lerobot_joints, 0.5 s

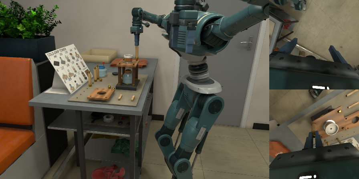R joints 88 102 -69 136 -75 103 -106, 252 -381 304, -1 0 -100, 61 79 0, 9. L joints 26 118 -6 115 122 -98 20, 290 420 413, 0 0 -100, 0 100 0, 110. Torso joints 457. Base. Camera 632 1150 534, -22 -91 -34, -97 23 2
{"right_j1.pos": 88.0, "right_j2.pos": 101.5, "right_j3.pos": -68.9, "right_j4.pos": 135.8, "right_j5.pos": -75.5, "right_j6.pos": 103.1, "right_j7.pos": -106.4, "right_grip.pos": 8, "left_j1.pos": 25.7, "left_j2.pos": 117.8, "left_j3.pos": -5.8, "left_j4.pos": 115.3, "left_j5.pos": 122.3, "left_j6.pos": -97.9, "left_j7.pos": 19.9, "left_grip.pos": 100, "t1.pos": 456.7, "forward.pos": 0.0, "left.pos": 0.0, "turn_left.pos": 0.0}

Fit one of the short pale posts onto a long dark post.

{"right_j1.pos": 86.7, "right_j2.pos": 102.3, "right_j3.pos": -70.4, "right_j4.pos": 136.5, "right_j5.pos": -77.2, "right_j6.pos": 100.9, "right_j7.pos": -106.9, "right_grip.pos": 0, "left_j1.pos": 25.7, "left_j2.pos": 117.8, "left_j3.pos": -5.8, "left_j4.pos": 115.3, "left_j5.pos": 122.3, "left_j6.pos": -97.9, "left_j7.pos": 19.9, "left_grip.pos": 100, "t1.pos": 456.7, "forward.pos": 0.0, "left.pos": 0.1, "turn_left.pos": 0.0}
